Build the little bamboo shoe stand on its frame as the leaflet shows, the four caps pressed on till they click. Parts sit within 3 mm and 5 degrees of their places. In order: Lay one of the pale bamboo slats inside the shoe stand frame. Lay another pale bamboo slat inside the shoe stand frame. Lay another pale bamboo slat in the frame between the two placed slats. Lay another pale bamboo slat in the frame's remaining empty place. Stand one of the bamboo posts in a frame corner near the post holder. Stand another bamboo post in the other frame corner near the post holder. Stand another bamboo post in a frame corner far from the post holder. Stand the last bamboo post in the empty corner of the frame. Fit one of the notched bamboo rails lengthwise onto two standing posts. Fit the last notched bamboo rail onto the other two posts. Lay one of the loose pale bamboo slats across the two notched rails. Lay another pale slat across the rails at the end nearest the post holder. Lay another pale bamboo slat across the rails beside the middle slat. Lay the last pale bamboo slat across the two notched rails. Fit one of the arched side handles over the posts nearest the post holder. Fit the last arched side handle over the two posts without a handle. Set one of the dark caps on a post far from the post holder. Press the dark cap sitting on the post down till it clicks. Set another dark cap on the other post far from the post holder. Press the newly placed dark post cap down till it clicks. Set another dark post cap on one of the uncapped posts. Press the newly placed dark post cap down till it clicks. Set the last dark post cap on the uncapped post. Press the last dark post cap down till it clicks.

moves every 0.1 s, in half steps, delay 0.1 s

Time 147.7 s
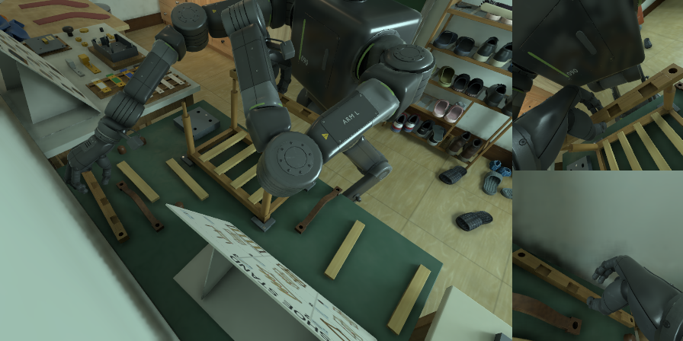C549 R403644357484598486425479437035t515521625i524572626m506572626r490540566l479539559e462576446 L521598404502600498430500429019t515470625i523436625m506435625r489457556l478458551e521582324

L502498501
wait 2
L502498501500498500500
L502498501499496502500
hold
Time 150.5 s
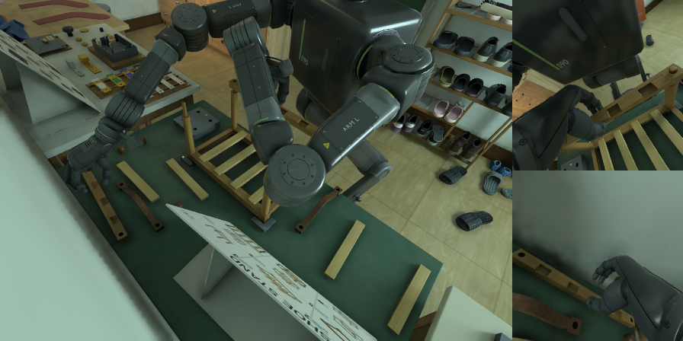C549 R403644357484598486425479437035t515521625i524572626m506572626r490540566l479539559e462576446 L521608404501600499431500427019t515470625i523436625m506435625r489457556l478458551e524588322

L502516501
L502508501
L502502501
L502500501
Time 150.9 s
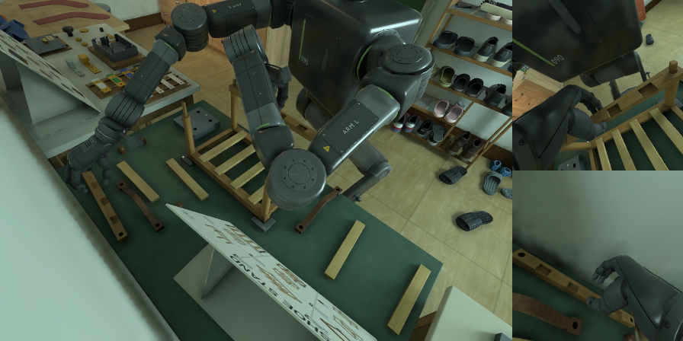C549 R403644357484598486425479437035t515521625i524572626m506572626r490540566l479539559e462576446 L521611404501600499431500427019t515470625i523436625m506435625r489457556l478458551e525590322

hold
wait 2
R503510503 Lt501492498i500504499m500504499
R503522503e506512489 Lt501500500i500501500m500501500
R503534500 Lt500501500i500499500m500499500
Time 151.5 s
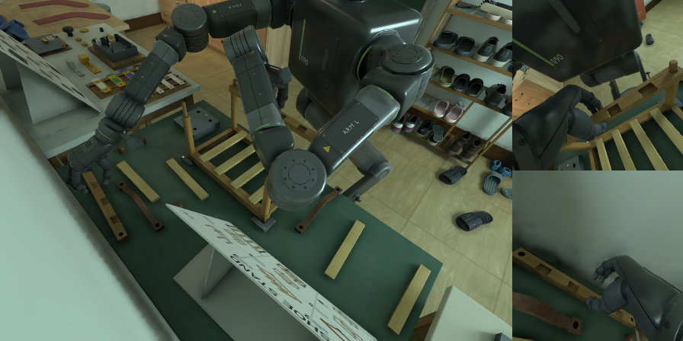C549 R403647357484598486425479437035t515521625i524572626m506572626r490540566l479539559e462577445 L521611404501600499431500427021t515471625i524435625m506435625r489457556l478458551e525590322

R502534501500500503500 Lt500501500i500498500m500498500
R503532503 Lt500501500i500497500m500497500
R502522501t500504500i500497500m500497500 Lt500502500i500497500m500497500
R502514501t500507500i500494500m500495500 Lt500507500i500494500m500494500r500502504l500501503
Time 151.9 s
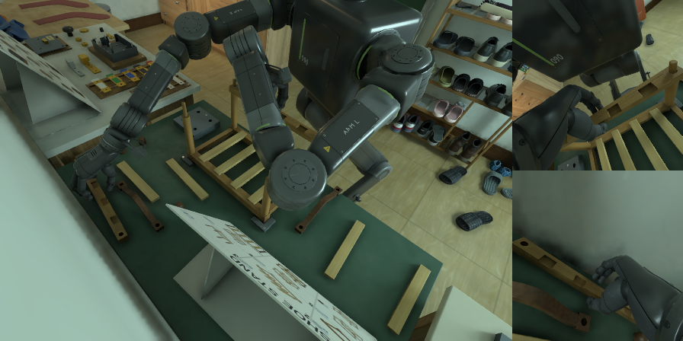C549 R403653357483598486425478437034t515522625i524571626m506571626r490540566l479539559e464581443 L521611404501600499431500427025t515472625i524432625m506432625r489457556l478458551e525590322

R502506501m500495500 Li500496500m500496500r500501503
R502500501t500506500i500494500m500494500 Lr500502507l501502506
Rt500505500i499494500m500494500 Lr500500504l501501503
Rt500501499i499499499m500499499 Lt500500499r500500504l500500503
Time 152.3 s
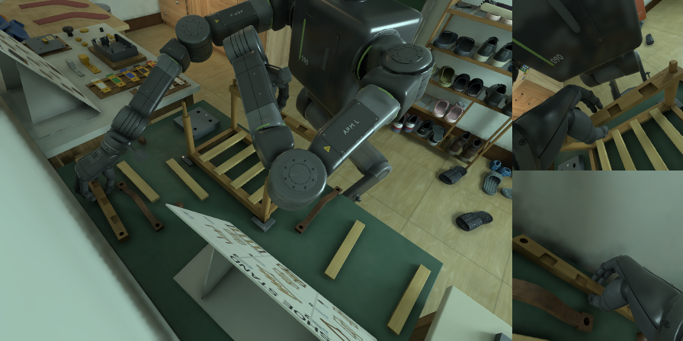C549 R403654357483598486425478437022t515528625i524565626m506565626r490540566l479539559e464582443 L521611404501600499431500427035t515479625i524428625m506428625r490459562l478460556e525590322

Rt501508497i499496498m500497498r500500499 Lr500500502l500500502
Rt501515495i499494498m500495497r500500497l501500498 Lr500500502
Rt502518494i499492498m500492497
Rt501517495r500500497l501501497 Lr500500501l501500501
Rr500500497 Lr500501501
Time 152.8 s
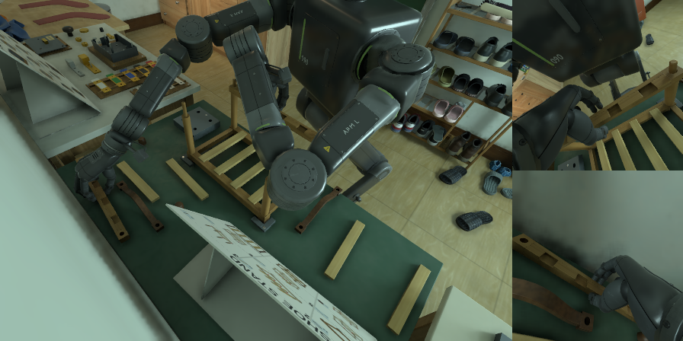C549 R403655357483598487425478437020t515530624i524565625m507565625r490540562l479539557e464582443 L521611404501600499431500427035t515478624i524428625m506428625r490459565l478460558e525590322

Rl501500498
Rr500500497l500500498 Lr500501501l500501501
hold
Rr500500497l500500498 L502494501i500499500
L502488501
Rr499501498l500501498 L502474501
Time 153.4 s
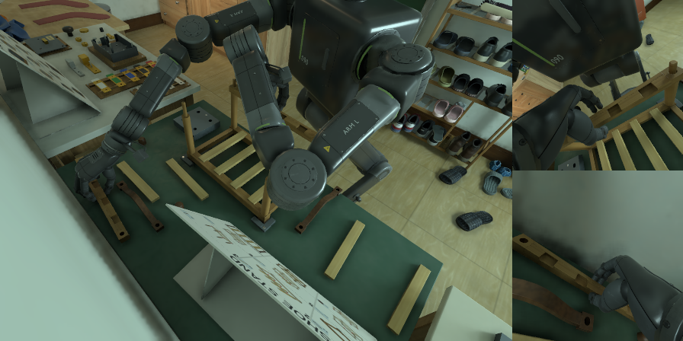C549 R403655357483598486425478437020t515530624i524565625m507565625r491540558l479539553e464582443 L521610404501600499431500427035t515478624i524428625m506428625r490460566l478461560e525589322

L502460501
L502444501
Rr500501499l500501499 L502430501e482454503
L502428501e481450508
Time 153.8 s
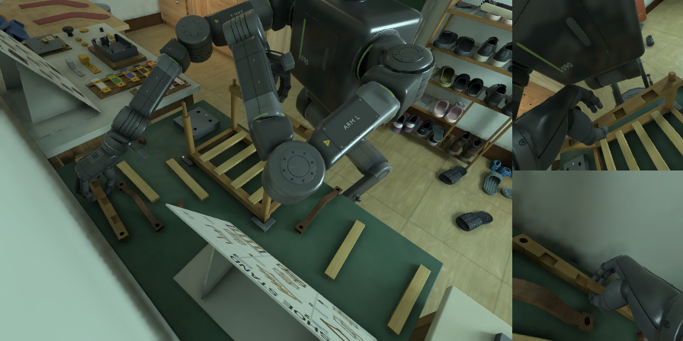C549 R403655357483598486425478437020t515530624i524565625m507565625r490541557l478541552e464582443 L521600404501600499431500427036t515478624i524427625m506428625r490460566l478461560e522583323

L502434501e485456506
Rr500502499 L503450503e489470504
L502466501e493478502
L502482501
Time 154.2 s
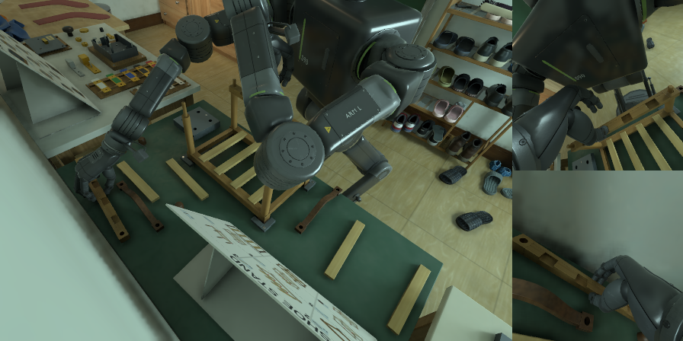C549 R403655357483598486425478437020t515530624i524565625m507565625r490543556l478541551e464582443 L521589404501600499431500427036t515478624i524427625m506428625r490460566l478461560e519576324

hold
hold
hold
L499500502501496498500
L478506498501484498500
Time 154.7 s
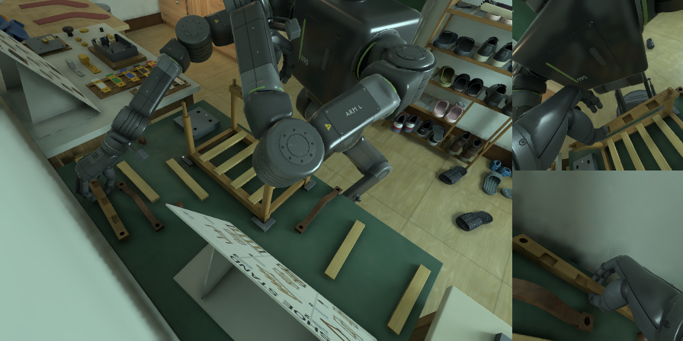C549 R403655357483598486425478437020t515530624i524565625m507565625r490543556l478541551e464582443 L521589404501600499432500427036t515478624i524427625m506428625r490460566l478461560e519575324

L445516489504462498500
L404534469505436497500e549518452
L371552440507414495500e569520437
L356570402504402498500e584522431
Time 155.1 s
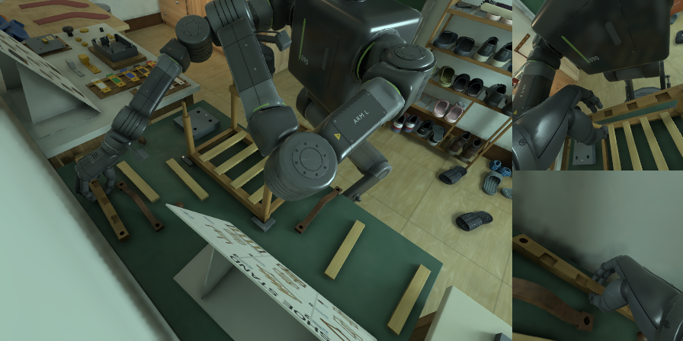C549 R403655357483598486425478437020t515530624i524565625m507565625r490543556l478541551e464582443 L504595398504600503465505406036t515478624i524427625m506428625r490460566l478461560e528579316

L356584366499400502500e591524435
L378588345495406503500e592518443
L411578349492422504500e579510456
L446560379490444502500
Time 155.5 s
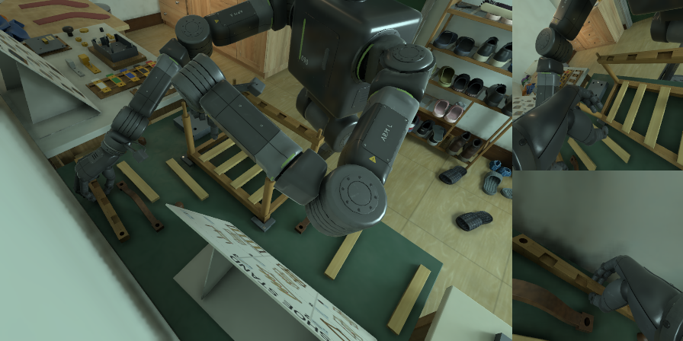C549 R403655357483598487425478437020t515530624i524565625m507565625r490543556l478541551e464582443 L479612369501600503528503404036t515478624i524427625m506428625r490460566l478461560e545582304

L474534427493468502500
L492510475496488502500
hold
hold
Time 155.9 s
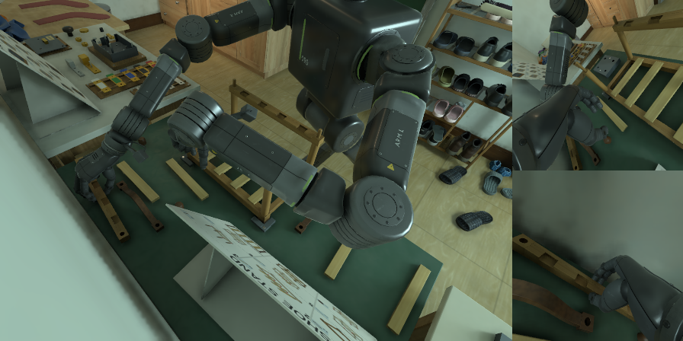C549 R403655357483598486425478437020t515530624i524565625m507565625r490543556l478541551e464582443 L475616359501600500541500409036t515478624i524427625m506428625r490460566l478461560e549583302

L502498504
hold
R503490503 L505498497500498503500
R503480503 L509500489500494503500
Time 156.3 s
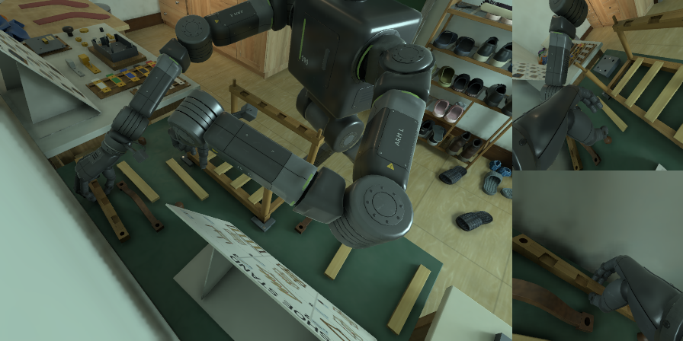C549 R403654357483598487425478437020t515530624i524565625m507565625r490543556l478541551e464582443 L475616359500600500542500409036t515478624i524427625m506428625r490460566l478461560e550583302

R503468503 L516502474501488506500
R506460505 L524502460501482508500
R521446506 L535504444498474512500
R541434507498498499500e478446534 L543504434499468514500
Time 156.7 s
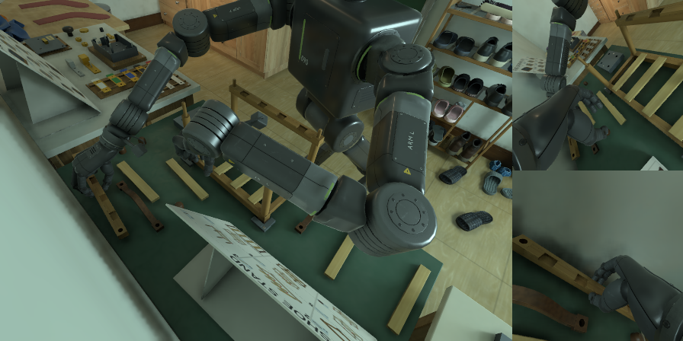C549 R404647357483598487425478437020t515530624i524565625m507565625r490543556l478541551e462577447 L479617351494600500552503415036t515478624i524427625m506428625r490460566l478461560e562583298

R558426508500496497500e480436538 L548504431499464514500
R574424511501496498500t502515496i499492498m499492497e483436540 L549502429497464516500
R584424511e487442538 L551502431496464515500
R587428514501498498500e492444532 L551502433496464515500
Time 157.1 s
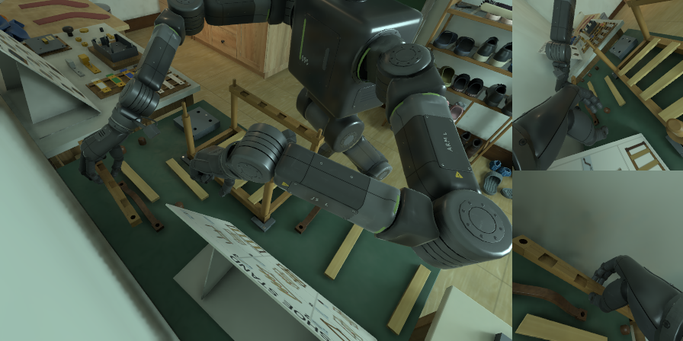C549 R418632359483598486427478436020t515530624i524564625m506564625r490543556l478541551e458564455 L489618337484599496571508430036t515478624i524427625m506428625r490460566l478461560e584579294

R587432514501496498500e496448527 L553500435496464515500
R588432512501496498500e499450520 L556500437493464515500
R592434513501496498500e502450517 L560500438491464514500
R592434513501496498500 L561500441491464514500
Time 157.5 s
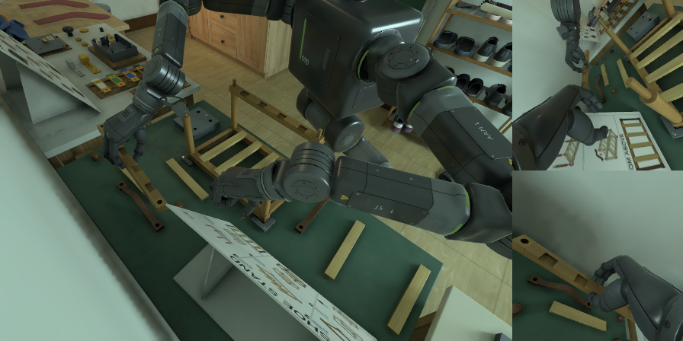C549 R435619361484598486428479434020t515530624i524564625m506564625r490543556l478541551e457554460 L500619323476596487585514450036t515478624i524427625m506428625r490460566l478461560e605570297

R591436515503496497500 L562500442490464512500
R591438515 L563500448491464511500
R594438514501496498500e511450499 L566502450490464510500
R594440514501496498500e514450496 L569504453488464511500
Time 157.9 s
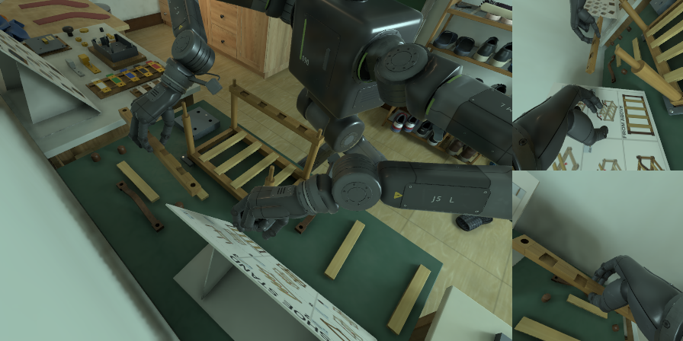C549 R454607363485598486429480432020t515530624i524564625m506564625r490543556l478541551e459545462 L512619311473593474594519472036t515478624i524427625m506428625r490460566l478461560e621558303

R596444515501496498500e516454490 L571504454487464510500
R597450520e516456490 L571506457487464510500
R596456521501496498500e519460482 L571508460488464508500
R595470523e519464479 L573512464487464507500
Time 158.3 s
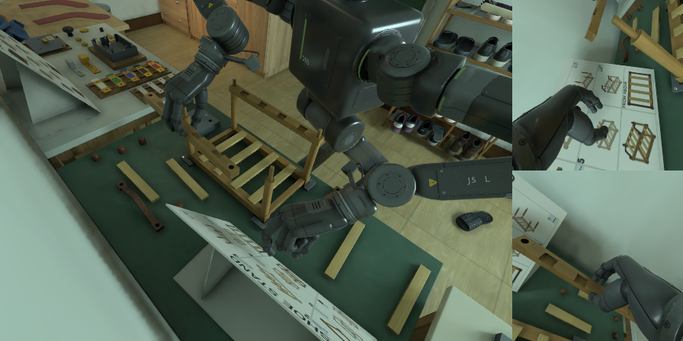C549 R473597367486598486431480430020t515530624i524564625m506564625r490543556l478541551e462536460 L527621301475588460597525494036t515478624i524427625m506428625r490460566l478461560e635554313

R583486521 L573514467485464506500
R567498518501498498500 L575516468485464506500
R544508515t501516495m500494498 L582520469486466504500
R525508510 L590524468486468504500
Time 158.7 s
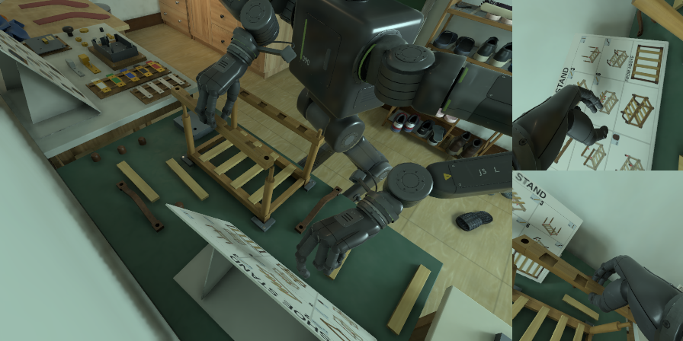C549 R488596370487598487432481429020t515530624i524564625m506564625r490543556l478541551e464533456 L543624294483583447594529515036t515478624i524427625m506428625r490460566l478461560e646559324

R511504506 L596528470489476501500
R503502503 L600530468493484499500
L602532472
L603534478
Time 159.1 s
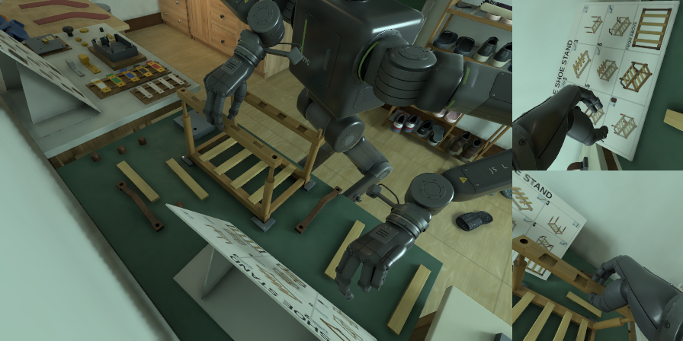C549 R490597371487598487432482429020t515530624i524564625m506564625r490543556l478541551e465533455 L564630287489580440592531525036t515478624i524427625m506428625r490460566l478461560e657562342

L581528486500500500500
L555520493
L535512498
L531510497e507506529
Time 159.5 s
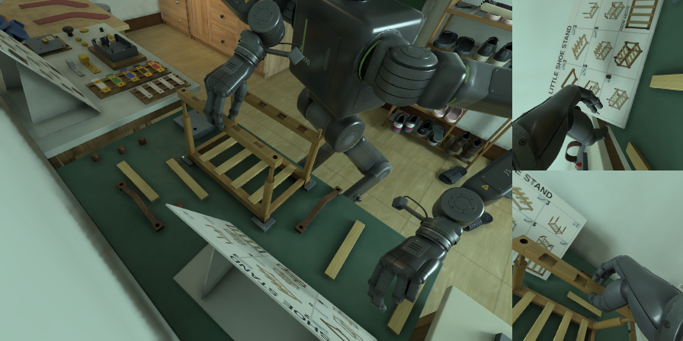C549 R490597371487598487432482429020t515530624i524564625m506564625r490543556l478541551e465533455 L577635285489580440591532525036t515478624i524427625m506428625r490460566l478461560e662566356

L532510495e505496519
R499498502 L531510497e502482507
L534512499e500476503
L534514502e498474499
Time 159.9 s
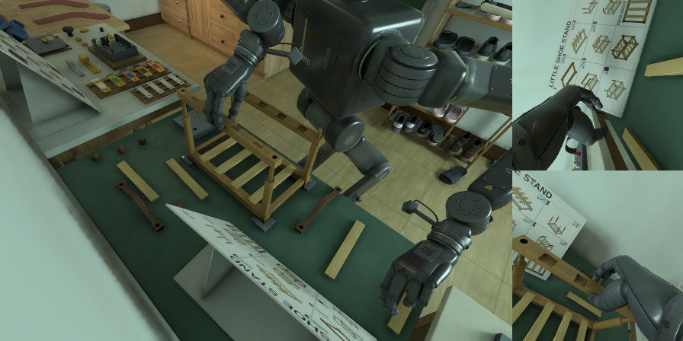C549 R490597371487598487432482429020t515530624i524564625m506564625r490543556l478541551e465533455 L584638284489580441592531525036t515478624i524427625m506428625r490460566l478461560e663564358

L534514502e498474499
L532514505e498476499
L533514504e496474492
L536514506e490456474
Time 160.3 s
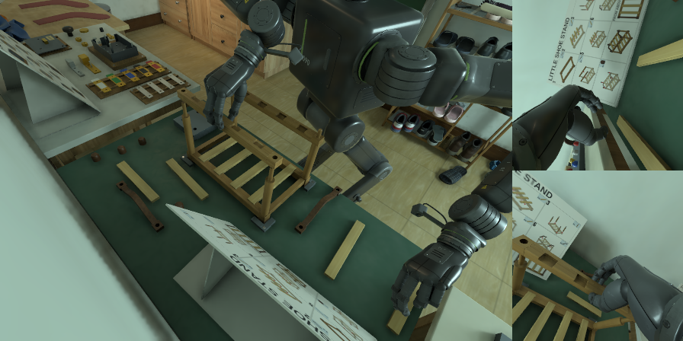C549 R490597371487598487432482429020t515530624i524564625m506564625r490543556l478541551e465533455 L591641285489580440592531525036t515478624i524427625m506428625r490460566l478461560e662558358

L543518514e481442456
L545520518e478444454
L533516516e484466466
L518508512e491484480
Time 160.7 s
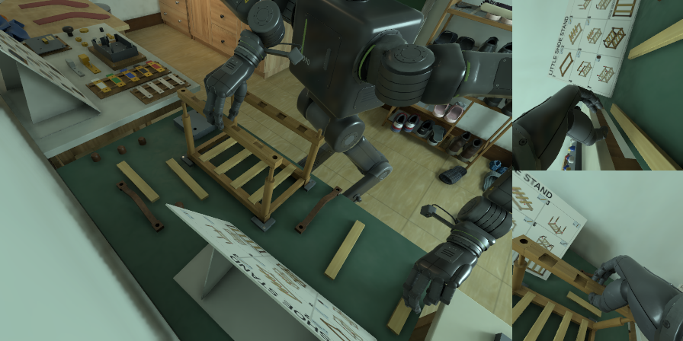C549 R490597371487598487432482429020t515530624i524564625m506564625r490543556l478541551e465533455 L600645288489580441592532525036t515478624i524427625m506428625r490460566l478461560e659549350

L507502508
hold
hold
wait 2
L497498500
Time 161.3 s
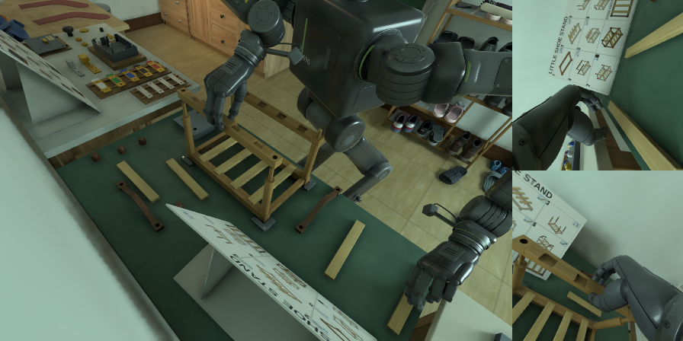C549 R490597371487598487432482429020t515530624i524564625m506564625r490543556l478541551e465533455 L601646288489580441592531525036t515478624i524427625m506428625r490460566l478461560e659548350

R494500501 L496498499
L493498499
R493500502
R496500502t500516495i500492498
hold
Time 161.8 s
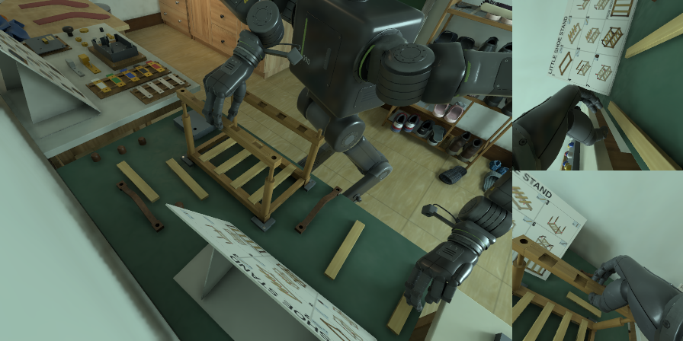C549 R489597371487598487432482429020t515530624i524564625m506564625r490543556l478541551e464533455 L600646288489580441592531525036t515478624i524427625m506428625r490460566l478461560e659548349

hold
R497502500498498499500
R496506499
R497506500498498499500
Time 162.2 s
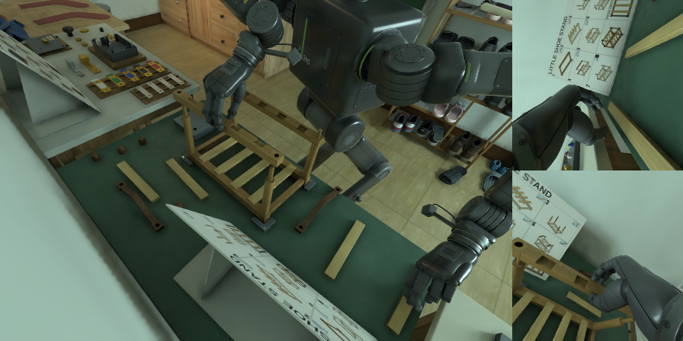C549 R489597371487598487432482429019t514530624i525564625m506565625r490543556l478541551e464534456 L600646288489580441591532525036t515478624i524427625m506428625r490460566l478461560e659548349

R497502500
R497500500
Rt503516495i498494498m499492497
hold
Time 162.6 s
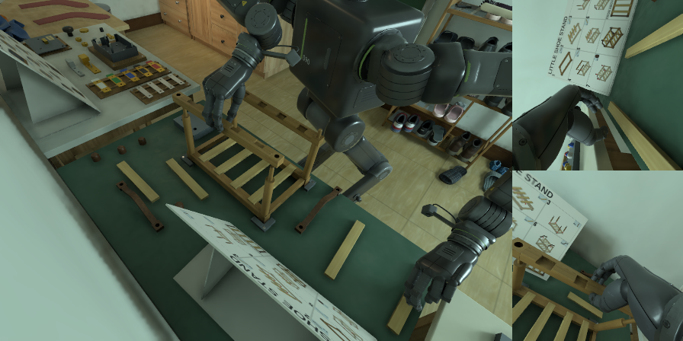C549 R489598371488598486433481429019t514530624i525564625m506565625r490543556l478541551e464535456 L600646288489580441591531525036t515478624i524427625m506428625r490460566l478461560e659548349

hold
R499498502500504497500
R499498502500508497500i499492498m500493498
R498496499500510497500
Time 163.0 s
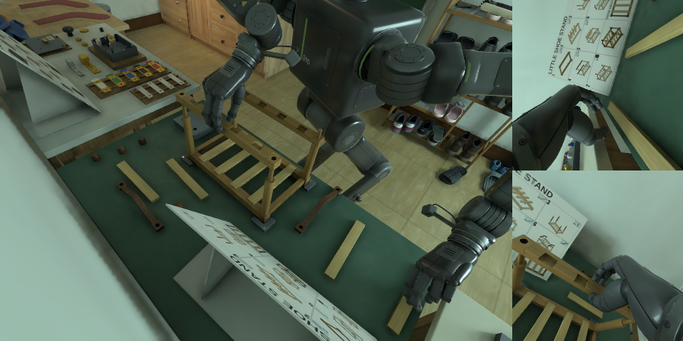C549 R489598371488598486431482430020t515530624i524564625m505565625r490543556l478541551e464535455 L600646288489580441592531525036t515478624i524427625m506428625r490460566l478461560e659548349

R498496499498508499500
R497498500
R497502503500502500500
hold
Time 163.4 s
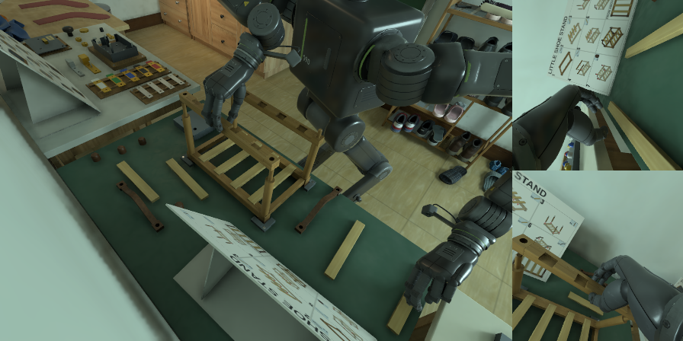C549 R489598370488598486428482433020t515530624i524564625m506565625r490543556l478541551e464535454 L600646288489580441591531525036t515478624i524427625m506428625r490460566l478461560e659548349

hold
hold
R497498500499496502500
R499498502500494503500
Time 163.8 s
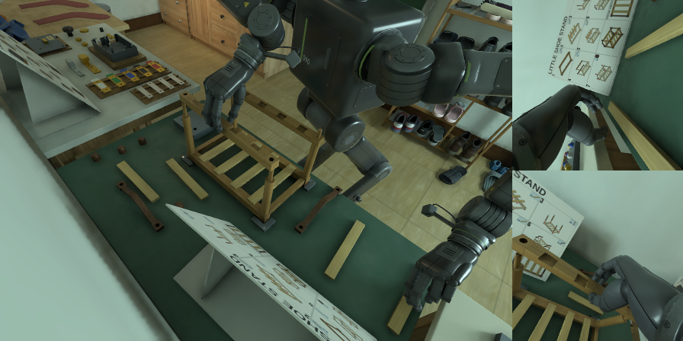C549 R489598370488598486428482433020t515530624i524564625m506565625r490543556l478541551e464535454 L600646288489580441591531525036t515478624i524427625m506428625r490460566l478461560e659548349

R497498503501492506500
R497498503501492506500
hold
R496500502
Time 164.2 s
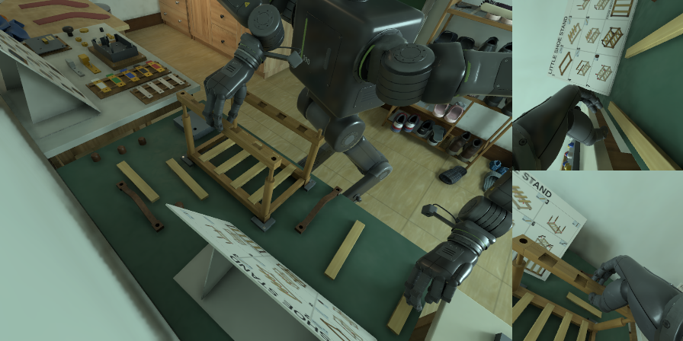C549 R489598371485598486432480429020t515530624i524564625m506565625r490543556l478541551e464534455 L600646288489580441591531525036t515478624i524427625m506428625r490460566l478461560e659548349

hold
R497500500
hold
R499500502
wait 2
R497502500498500499500
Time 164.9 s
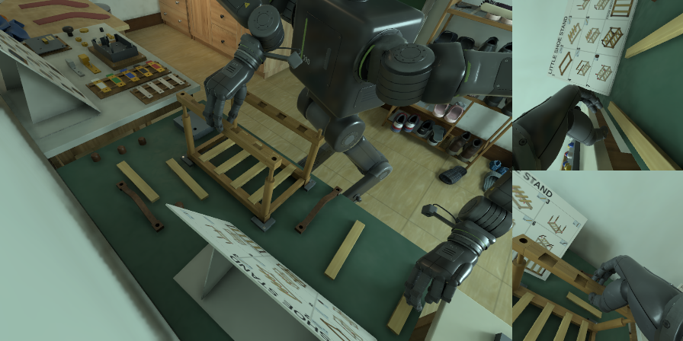C549 R489598371485598486432480429020t515530624i524564625m506565625r490543556l478541551e464534455 L600646288489580441592531525036t515478624i524427625m506428625r490460566l478461560e659548349

R497504500
R497506500
R497508500
R497510500t501515496m500493497
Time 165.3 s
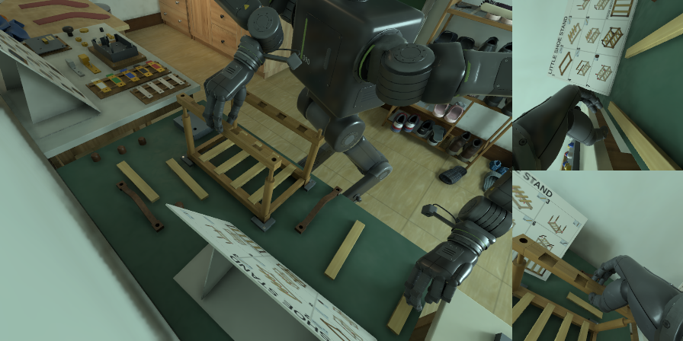C549 R489600370486598485432480429020t515530624i524564625m506565625r490543556l478541551e464536454 L600646288489580441592531525036t515478624i524427625m506428625r490460566l478461560e659548349

R499508502
hold
hold
hold
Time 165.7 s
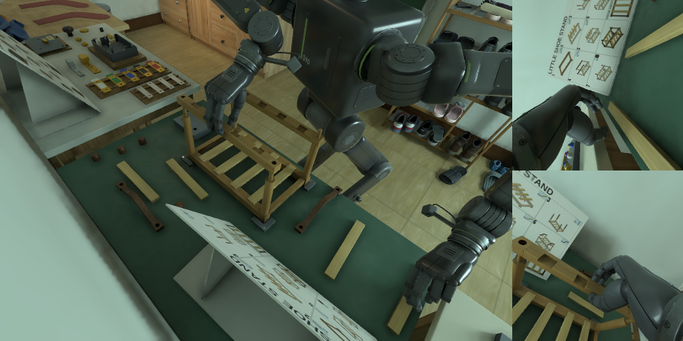C549 R489601371486598485432480430020t515529624i524564625m506564625r490543556l478541551e464536454 L600646288489580441592531525036t515478624i524427625m506428625r490460566l478461560e659548349

R497504500503500500500e504492495
R497512500
R497518500503500500500
R496522502
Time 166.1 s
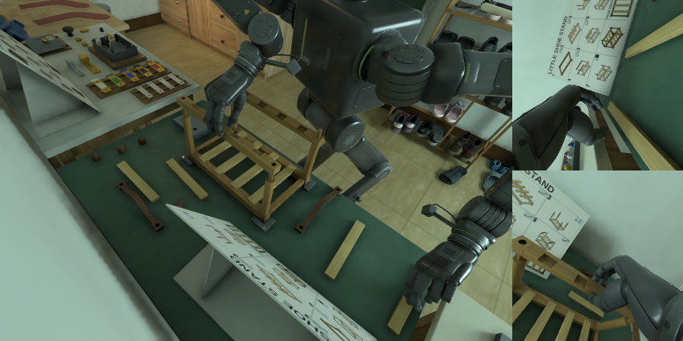C549 R489603370486598487432481429020t515529624i524564625m506564625r490543556l478541551e464536453 L600646288489580441591531525036t515478624i524427625m506428625r490460566l478461560e658548349

R496522502
R499522502
R499522502
R497522500
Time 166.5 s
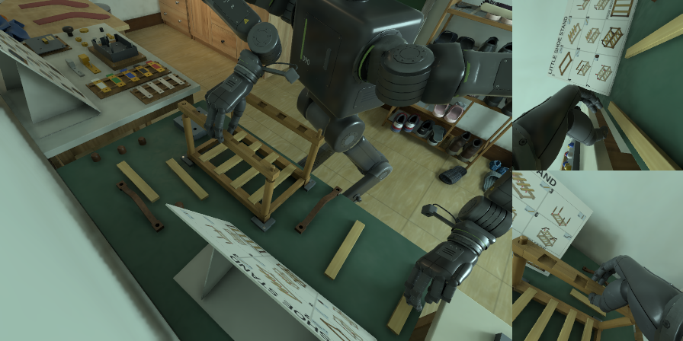C549 R489608371486598487432481429020t515529624i524564625m506564625r490543556l478541551e463540451 L600646288489580441592531525036t515478624i524427625m506428625r490460566l478461560e659548350

R496518502
R497510500
R499504502
R497502500
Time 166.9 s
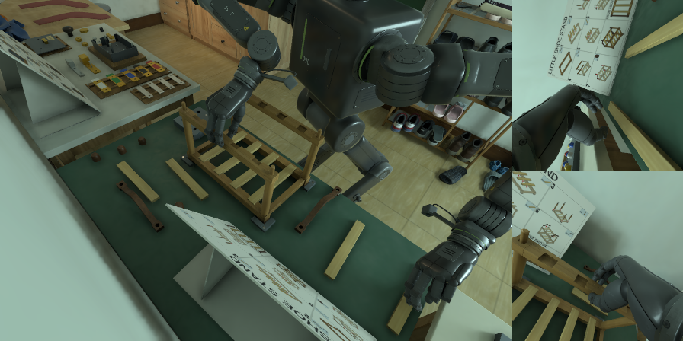C549 R489610371486598487432481429020t515529624i524564625m506564625r490543556l478541551e463541451 L600646288489580441592531525036t515478624i524427625m506428625r490460566l478461560e659548350

hold
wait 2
L496490502
L492480504e492478494
L488464508e486458491
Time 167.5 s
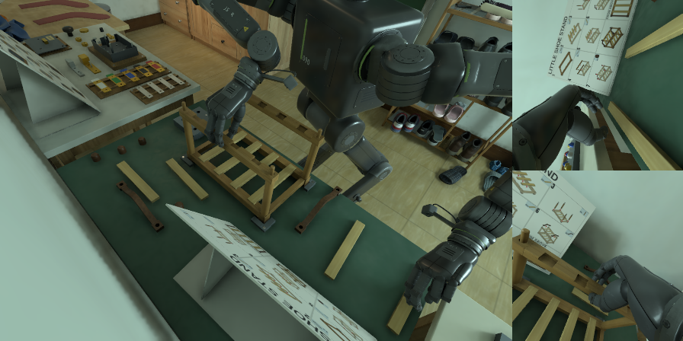C549 R489611370486598487432481429020t515529624i524564625m506564625r490543556l478541551e463542451 L600645288489580441591532525036t515478624i524427625m506428625r490460566l478461560e658546349

L487450510e477440487
L491432505e467420486
L497426500e456408485
L504432495e452414487
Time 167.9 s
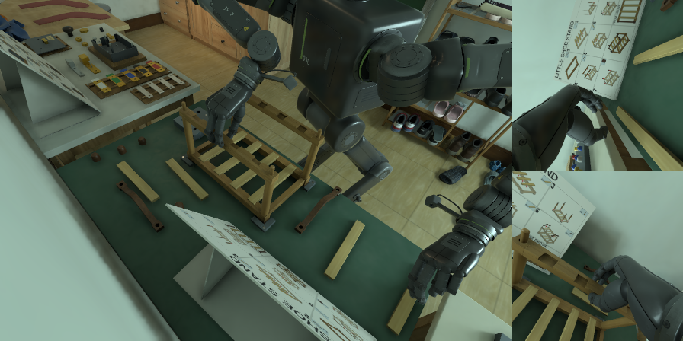C549 R489610370486598487432481429020t515529624i524564625m506564625r490543556l478541551e463541451 L599634290489580441592531525036t515478624i524427625m506428625r490460566l478461560e652531347

L508442493e453430488
L507460495e464452491
L503474497e473470491
L501488498
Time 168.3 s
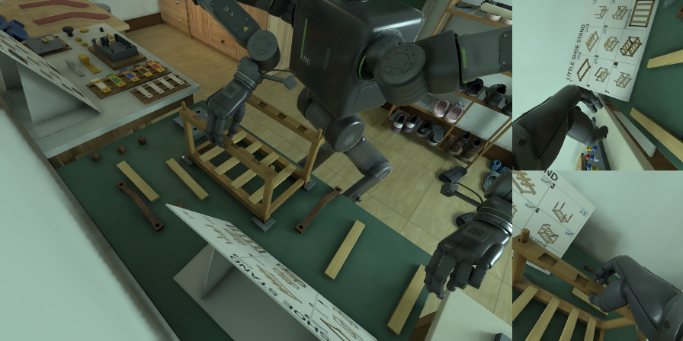C549 R489611370486598487432481429019t515530624i524564625m506564625r490543556l478541551e463542451 L600624289489580441592531525036t515478624i524427625m506428625r490460566l478461560e644520345

L498494499
hold
hold
L489494501e493496492
